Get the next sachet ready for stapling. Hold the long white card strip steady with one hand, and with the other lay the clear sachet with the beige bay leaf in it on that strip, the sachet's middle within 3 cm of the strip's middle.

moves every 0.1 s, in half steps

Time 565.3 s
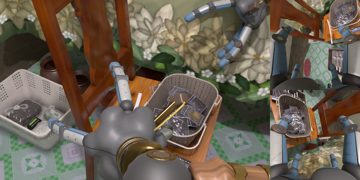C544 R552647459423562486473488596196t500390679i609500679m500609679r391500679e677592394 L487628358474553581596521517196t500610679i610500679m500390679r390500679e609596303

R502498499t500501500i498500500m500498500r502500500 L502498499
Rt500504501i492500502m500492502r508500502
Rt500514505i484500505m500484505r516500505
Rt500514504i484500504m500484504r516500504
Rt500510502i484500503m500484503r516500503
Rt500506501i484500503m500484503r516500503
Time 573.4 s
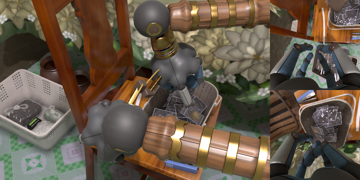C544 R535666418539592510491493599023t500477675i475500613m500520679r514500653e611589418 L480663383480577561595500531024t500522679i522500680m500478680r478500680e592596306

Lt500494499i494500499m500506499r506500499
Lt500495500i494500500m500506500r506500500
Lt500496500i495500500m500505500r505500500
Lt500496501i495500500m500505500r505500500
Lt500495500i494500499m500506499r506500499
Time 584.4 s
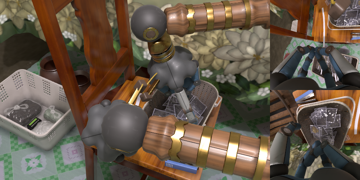C544 R533669419538592510487494599074t500416684i475500613m500510679r514500653e609588418 L480663383480577561595500531004t500512678i512500679m500488679r488500679e592596306

Rt500476495
Rt500480494
Rt500484494
Rt500490496
hold
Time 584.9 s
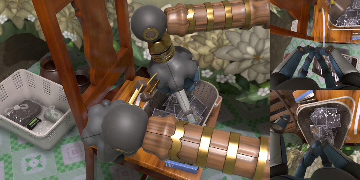C544 R533669419538592510487494599106t500384676i475500613m500510679r514500653e609588418 L480663383480577561595500531004t500512678i512500679m500488679r488500679e592596306

Rt500495498
Rt500495499
Rt500495499
Rt500497499
Rt500498499
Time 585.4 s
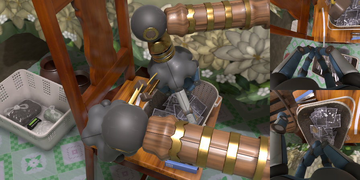C544 R533669419538592510487494599114t500377674i475500613m500510679r514500653e609588418 L480663383480577561595500531004t500512678i512500679m500488679r488500679e592596306

hold
hold
hold
hold
hold
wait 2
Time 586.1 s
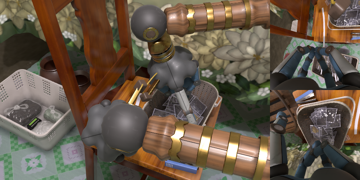C544 R533669419538592510487494599115t500376673i475500613m500510679r514500653e609588418 L480663383480577561595500531004t500512678i512500679m500488679r488500679e592596306

hold
hold
hold
hold
hold
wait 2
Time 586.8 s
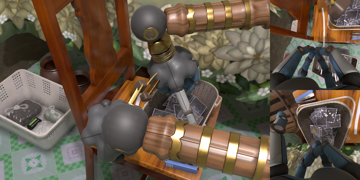C544 R533669419538592510487494599115t500376673i475500613m500510679r514500653e609588418 L480663383480577561595500531004t500512678i512500679m500488679r488500679e592596306

hold
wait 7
Lt500498499
hold
hold
hold
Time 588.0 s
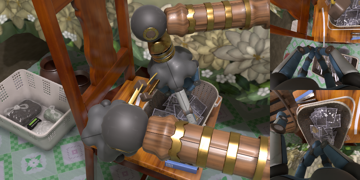C544 R533669419538592510487494599115t500376673i475500613m500510679r514500653e609588418 L480663383480577561595500531004t500512678i512500679m500488679r488500679e592596306

hold
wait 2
Rt500507503
Rt500511504
Rt500528510
Rt500528509
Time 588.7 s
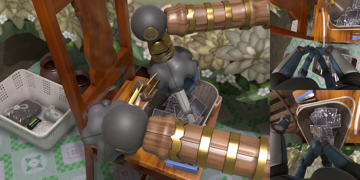C544 R533669419538592510487494599100t500391679i475500613m500510679r514500653e609588418 L480663383480577561595500531004t500512678i512500679m500488679r488500679e592596306

Rt500529506
Rt500529503
Rt500529501
Rt500529498
Rt500526496
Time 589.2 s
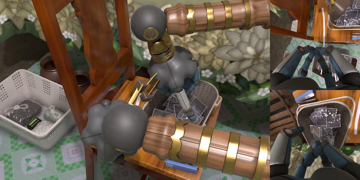C544 R533669419538592510487494599050t500441686i475500613m500510679r514500653e609588418 L480663383480577561595500531004t500512678i512500679m500488679r488500679e592596306

Rt500518496
Rt500511496
Rt500507497
R503502501498500501500t500506497
R502514503494504501500t500505497
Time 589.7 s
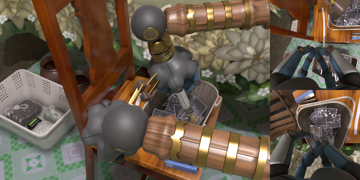C544 R533669419538592510487495599028t500462679i475500613m500510679r514500653e609588418 L480663383480576561595500531004t500512678i512500679m500488679r488500679e592596306

R501526506490510503500t500504497
R502532508489512504500t500504497
R505534509486512504500
R502528508489510504500t500501499
R501520506492506502500
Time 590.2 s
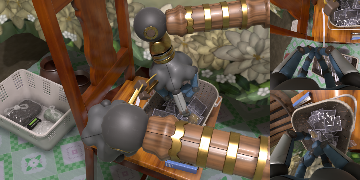C544 R533678420536593496497505600022t500468675i475500613m500510679r514500653e609588420 L480663383480577561595500531004t500512678i512500679m500488679r488500679e592596306

hold
hold
R502498499
hold
hold
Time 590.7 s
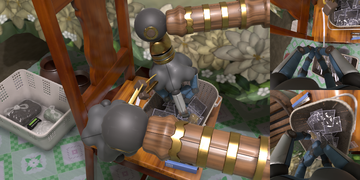C544 R533679421536593495498507600022t500468675i475500613m500510679r514500653e609588421 L480663383480576561595500531004t500512678i512500679m500488679r488500679e592596306

R502508499504500502500
R502514496508498502500
R504514495510498501500
R501512497508498502500
R502510499504498500500
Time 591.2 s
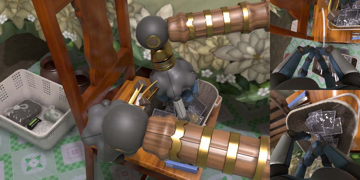C544 R533683420535594501496500600022t500468675i475500613m500510679r514500653e609588419 L480663383480577561595500531004t500512678i512500679m500488679r488500679e592596306

R500506500
R498504501
R500506500501500502500
R505506497503502501500
R509504495503504501500
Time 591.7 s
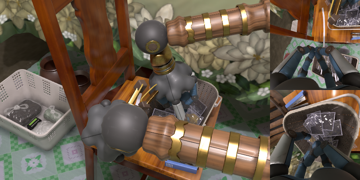C544 R533685420535593502496499600022t500468675i475500613m500510679r514500653e608588419 L480663383480577561595500531004t500512678i512500679m500488679r488500679e592596306

R510502494503504501500
R510504494504504500500
R510504494507504500500
R510504494505504501500
R511504496504504500500
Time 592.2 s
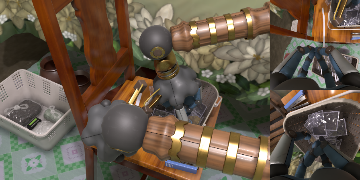C544 R536686418535593505500494600022t500468675i475500613m500509679r514500653e610589418 L480663383480577561595500531004t500512678i512500679m500488679r488500679e592596306

R511504496504504500500
R510504494504504500500
R510502494504504500500
R507500496
hold
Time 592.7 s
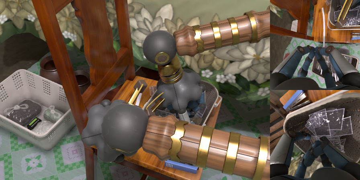C544 R538687417536593508504490599022t500468675i475500613m500509679r514500653e612589417 L480663383480576561595500531004t500512678i512500679m500488679r488500679e592596306

hold
hold
hold
hold
hold
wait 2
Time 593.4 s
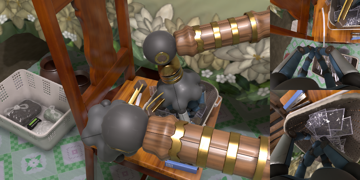C544 R538687417536593508504491599022t500468675i475500613m500509679r514500653e612589417 L480663383480577561595500531004t500512678i512500679m500488679r488500679e592596306

hold
hold
hold
hold
hold
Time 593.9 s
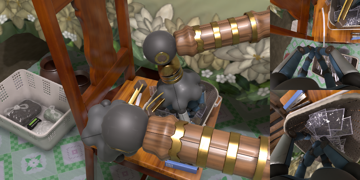C544 R538687417536593508504491599022t500468675i475500613m500509679r514500653e612589417 L480663383480577561595500531004t500512678i512500679m500488679r488500679e592596306

hold
hold
hold
hold
hold
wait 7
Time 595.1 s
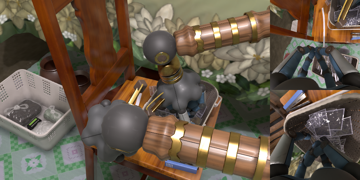C544 R538687417536593508504491599022t500468675i475500613m500509679r514500653e612589417 L480663383480577561595500531004t500512678i512500679m500488679r488500679e592596306

hold
hold
hold
hold
hold
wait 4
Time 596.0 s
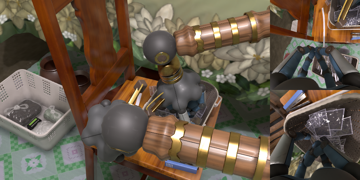C544 R538687417536593508504491599022t500468675i475500613m500509679r514500653e612589417 L480663383480577561595500531004t500512678i512500679m500488679r488500679e592596306

hold
hold
hold
hold
hold
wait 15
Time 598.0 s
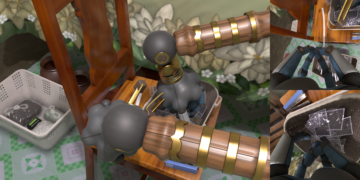C544 R538687417536593508504491599022t500468675i475500613m500509679r514500653e612589417 L480663383480577561595500531004t500512678i512500679m500488679r488500679e592596306

R498498504498500501500
R492494507496498500500
R491492508496498500500
R492494507496496500500 Li496500498
R493494508493496500500
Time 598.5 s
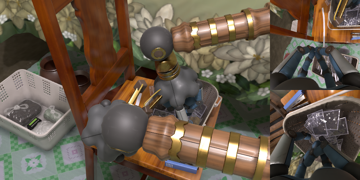C544 R536686418536593505502494600022t500468675i475500613m500509679r514500653e610589418 L480663383480577561595500531004t500512678i512500679m500488679r488500679e592596306

R493494508493498500500
R492494507494498501500
R492494507496496500500
R491492508496496500500
R492492507496498500500
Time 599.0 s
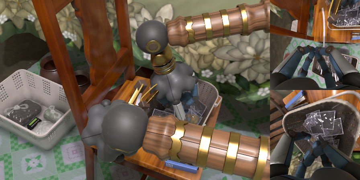C544 R533684420536593501499500600022t500468675i475500613m500509679r514500653e608588419 L480663383480577561595500531004t500512678i512500679m500488679r488500679e592596306

hold
R500498500 Li496499498
hold
hold
hold
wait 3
